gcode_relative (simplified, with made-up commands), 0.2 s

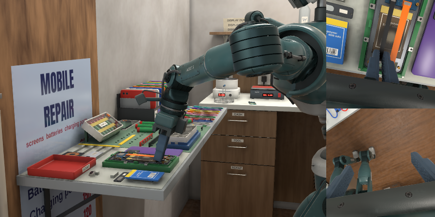R 346 -348 1101, 1 0 -100, 0 -100 0, 110. L 337 389 934, 26 7 -96, 26 -97 0, 7. Base. Camera -188 1239 1230, 51 -84 -17, -86 -52 -1

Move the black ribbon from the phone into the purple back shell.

T2 G91 G1 X0.2 Y-0.2 Z4.3 A0.0 B0.0 C0.0 S0.0
